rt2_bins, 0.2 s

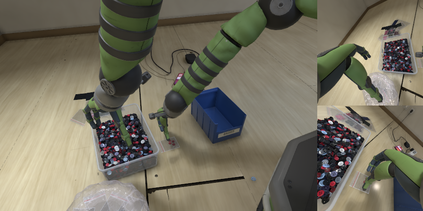R 727 -30 77, -5 3 -100, 83 -56 -6, 44, tips 15 11 146, 23 70 144, 6 71 144. L 699 239 315, 0 0 -100, -100 0 0, 118, tips 15 27 141, 23 -110 144, 6 -110 144. Camera 313 472 738, 52 -59 -62, -78 -63 -6

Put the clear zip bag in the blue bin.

0 129 129 107 128 128 128 160 128 128 128 128 128 128 128 128 128 128 128 128 128 128 128 0 128 128 128 128 128 128 128 128 128
